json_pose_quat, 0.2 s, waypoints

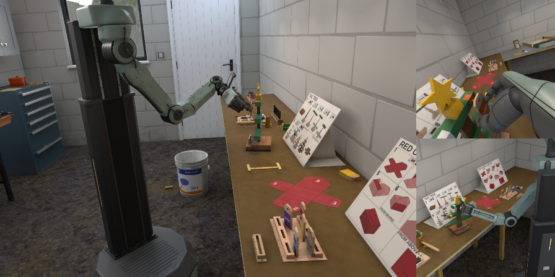R 315 573 231, 67 45 -59, 56 -83 1, 21, tips 20 30 149, 20 85 150, 8 54 76, -13 51 67. Base. Camera 1334 -640 601, -71 63 -32, 68 73 -6
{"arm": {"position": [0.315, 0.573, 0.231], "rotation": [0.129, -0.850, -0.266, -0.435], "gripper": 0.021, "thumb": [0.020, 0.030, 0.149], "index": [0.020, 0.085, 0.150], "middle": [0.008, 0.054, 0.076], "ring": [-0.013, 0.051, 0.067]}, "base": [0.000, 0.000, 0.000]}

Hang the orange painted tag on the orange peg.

{"arm": {"position": [0.322, 0.578, 0.230], "rotation": [0.130, -0.848, -0.265, -0.440], "gripper": 0.005, "thumb": [0.020, 0.041, 0.146], "index": [0.021, 0.073, 0.148]}}
